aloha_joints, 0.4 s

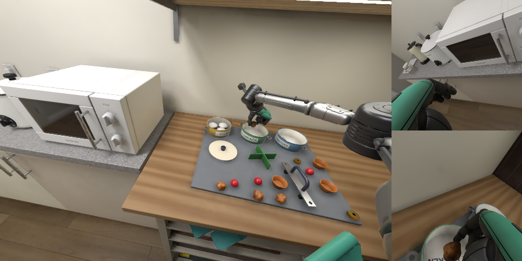R joints 105 62 -106 75 53 -85 118, 584 -548 91, 22 -8 -97, -11 -99 6, 16, tips 15 24 124, 15 68 126, 6 44 69, -10 41 60, -21 41 55. L joints 100 84 -53 124 84 -97 46, 418 331 313, 0 0 -100, -98 -17 0, 96, tips 15 12 123, 21 -106 124, 4 -106 125, -13 -107 122, -28 -104 102. Torso joints 225. Base. Camera 150 -34 461, 74 -32 -59, -36 -93 5
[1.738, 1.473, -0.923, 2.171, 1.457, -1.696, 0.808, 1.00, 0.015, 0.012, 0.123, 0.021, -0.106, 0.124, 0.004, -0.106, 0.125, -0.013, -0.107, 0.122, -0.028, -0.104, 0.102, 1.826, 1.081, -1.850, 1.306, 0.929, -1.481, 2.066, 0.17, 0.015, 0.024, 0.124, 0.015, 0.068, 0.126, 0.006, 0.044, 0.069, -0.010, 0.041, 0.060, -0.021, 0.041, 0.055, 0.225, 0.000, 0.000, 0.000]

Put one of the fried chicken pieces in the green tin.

[1.739, 1.473, -0.922, 2.171, 1.459, -1.697, 0.808, 1.00, 0.015, 0.012, 0.123, 0.021, -0.106, 0.124, 0.004, -0.106, 0.125, -0.013, -0.107, 0.122, -0.028, -0.104, 0.102, 1.800, 1.023, -1.842, 1.154, 0.933, -1.430, 2.047, 0.02, 0.015, 0.031, 0.123, 0.015, 0.062, 0.125, 0.006, 0.044, 0.068, -0.010, 0.041, 0.060, -0.021, 0.041, 0.055, 0.225, 0.000, 0.000, 0.000]
